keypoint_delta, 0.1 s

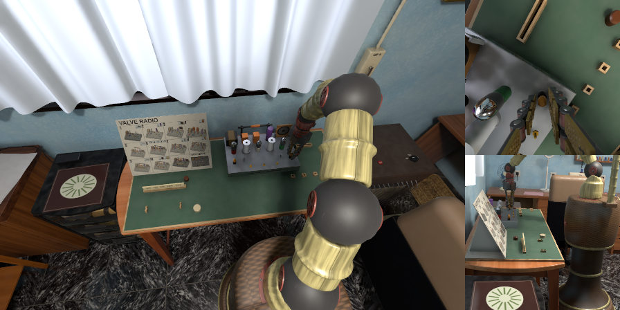R 310 862 616, 0 100 -1, 65 -1 -76, 22. Base. Camera 959, 0 82 57, 100 0 0

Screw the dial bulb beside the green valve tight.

R500500499515500486486500519 B500500500
